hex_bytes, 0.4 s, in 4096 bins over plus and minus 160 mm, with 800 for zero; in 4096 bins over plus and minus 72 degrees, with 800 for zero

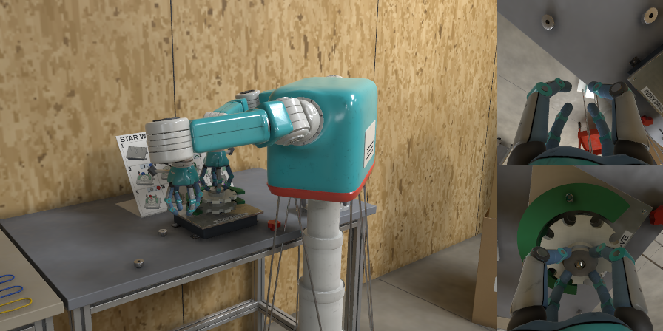R -107 514 1673, -1 100 1, 25 1 -97, 39, tips 0 -26 122, 26 0 122, 0 27 122, -27 0 122. L -180 493 1403, 0 100 0, -56 0 83, 38, tips 0 25 123, 26 0 123, 0 -26 123, -25 0 123. Base. Camera 1494, 0 25 97, 100 0 0

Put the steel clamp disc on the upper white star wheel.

80080080080080080098A80079180786C80080780086C80779D800809800800800800800800B37800800800800800800800800800800800800800800800
